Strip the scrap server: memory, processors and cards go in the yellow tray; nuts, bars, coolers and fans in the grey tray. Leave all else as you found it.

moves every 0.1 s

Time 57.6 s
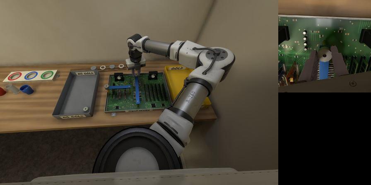C554 R495634378500600499590500543025e558557315 E498554

R500500500500440500500
R500500500500441500500
R500500500500441500500
R500500500500440500500
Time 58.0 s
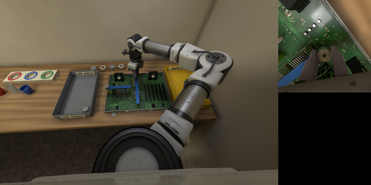C554 R495634378500600499530501595025e558560315 E498554

R501500500500440500500
R501500500500440500500
R501500500500441500500
R500500500500441500500
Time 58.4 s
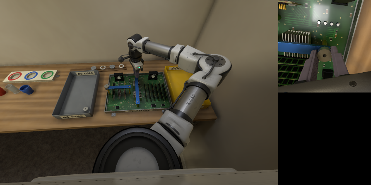C554 R495634378501600499451501587025e559563315 E498554

R500500500500440500500
R500500500500440500500
R501500500500440500500
R501500500500441500500
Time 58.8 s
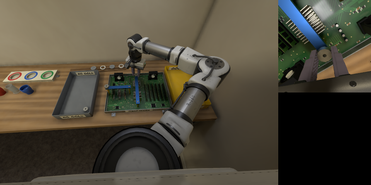C554 R495634378501600499403501523025e559565315 E498554

R501500500500441500500
R501500500500440500500
R501500500500444500510
R501500500500463500509
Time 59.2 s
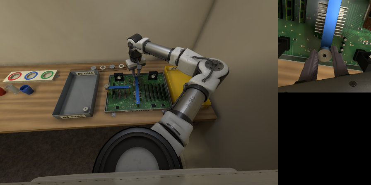C554 R495634378501600499415500447025e560567315 E498554

hold
hold
hold
R499500500500500500500
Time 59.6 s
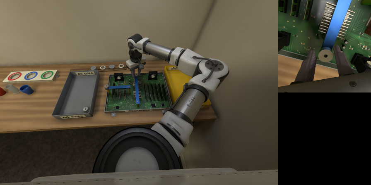C554 R495634378501600499418500443034e560567315 E498554

R499500500
hold
hold
R500500500500523500500
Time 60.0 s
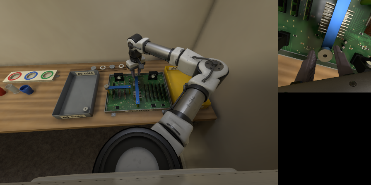C554 R495634378501600499417500444034e560567315 E498554

R500500500500546500500
R500500500500559500500
R500500500500559500500
R500500500500559500500
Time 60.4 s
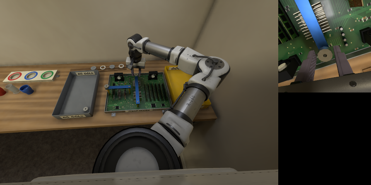C554 R495634378501600499402501519034e559565315 E498554

R500500500500559500500
R500500500500560500500
R500500500500560500500
R500500500500560500500e499496500
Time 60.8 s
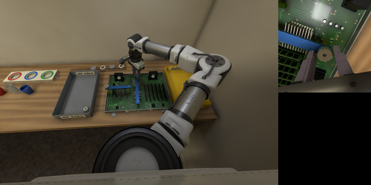C554 R495634378501600499447501585034e559563315 E498554

R500500500500559500500
R499500500500559500500
R499499500500559500500
R500499500501560500500
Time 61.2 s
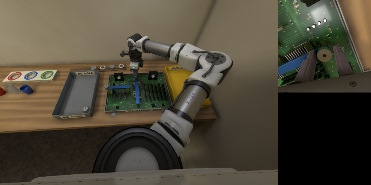C554 R495633378500600499526501596034e558560315 E498554

R500500500500560500500
R500500500500559500500e499496500
R500500500500559500500
R500500500500559500500
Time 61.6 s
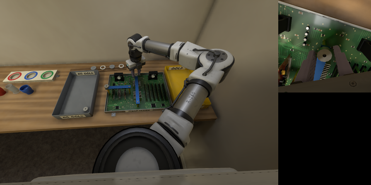C554 R495634378500600499589500546034e558558315 E498554

R500500500500560500500
R500500500500560500500
R500500500500559500500
R500499500500559500500
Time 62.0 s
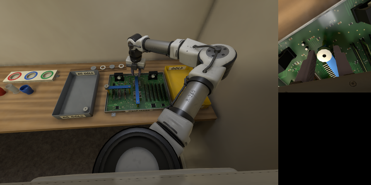C554 R495634378500600499594500467034e557554315 E498554

R499500500500559500500
R499500500500560500500
R500500499499560500500
R500499500500560500500e496491500
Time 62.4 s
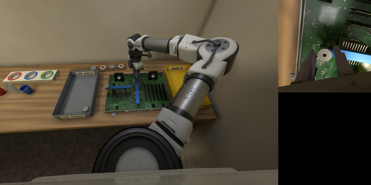C554 R495633378500600499539499408034e555550315 E498554

R500500500500559500500
R500500500500559500500
R500500500500556500500
R500500500500537500500
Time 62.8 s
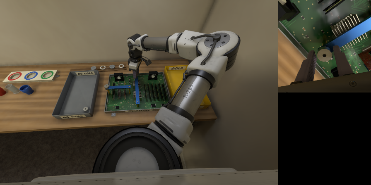C554 R495633378500600500463500407034e553545315 E498554

hold
hold
R500500500500500500485
hold
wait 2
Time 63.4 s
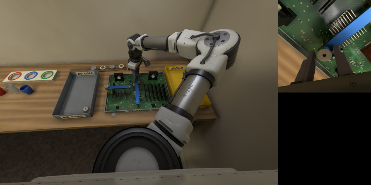C554 R495633378500600500458500409034e553544315 E498554

hold
hold
hold
R500500500499500500493
R500500500499500500504
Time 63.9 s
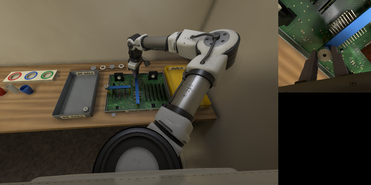C554 R495633378501600499458500409025e552544315 E498554

hold
R500500500500500500500
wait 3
R500500500500477500500
R500500500500454500500
R500500500500442500500
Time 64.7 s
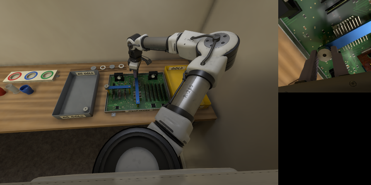C554 R495633378501600499486500401025e553546315 E498554

R500500500500441500500
R500500500500441500500
R500500500500440500500
R500500500500440500500
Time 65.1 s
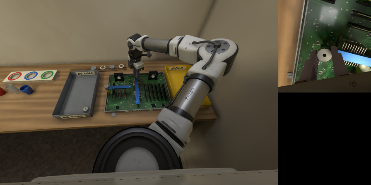C554 R495633378501600500563499422025e556551315 E498554

R500500500500440500500
R500500500500441500500
R500500500500441500500
R500500500500441500500
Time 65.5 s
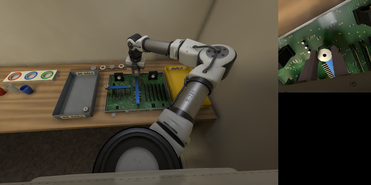C554 R495633378500600500600500493025e557555315 E498554

R500500500500440500500
R500500500500440500500
R500500500500440500500
R500500500500441500500
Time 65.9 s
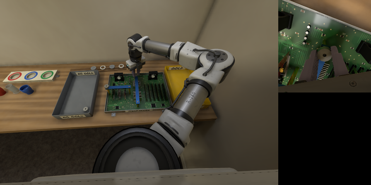C554 R495633378500600499573500568025e558559315 E498554

R500500500500441500500
R500500500500440500500
R500500500500440500500
R500500500500440500500
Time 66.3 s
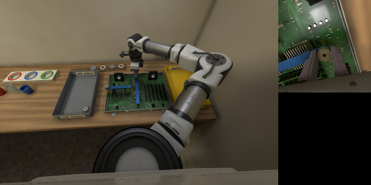C554 R495633378500600499499501600025e559562315 E498554

R500500500500441500500
R500500500500441500500
R500500500500441500500
R500500500500440500500
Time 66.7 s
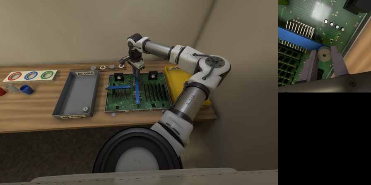C554 R495633378501600499427501568025e559564315 E498554

R500500500500440500500
R500500500500440500500
R501500500500441500500
R501500500500441500500
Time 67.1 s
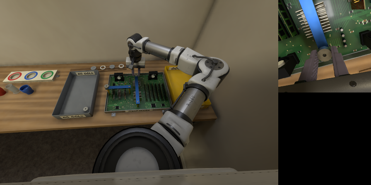C554 R495633378501600499400501492025e559566315 E498554

R501500500500444500510
R501500500500463500509
R501501500500484500500
hold
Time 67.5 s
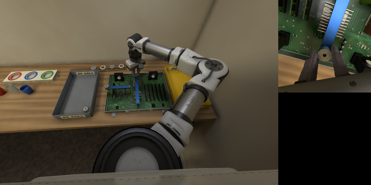C554 R495633378501600500418500442032e560567315 E498554

R500500500
hold
hold
hold
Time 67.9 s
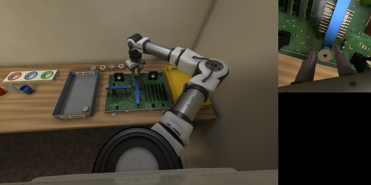C554 R495633378501600499418500442034e560567315 E498554

R500500500500523500500
R500500500500546500500
R500500500500559500500
R500500500500559500500
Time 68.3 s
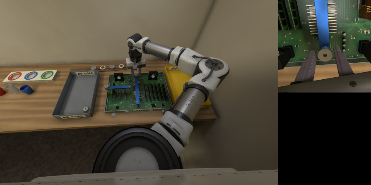C554 R495633378501600499401501488034e559566315 E498554

R500500500500560500500
R500500500500560500500
R500500500500560500500
R500500500500559500500
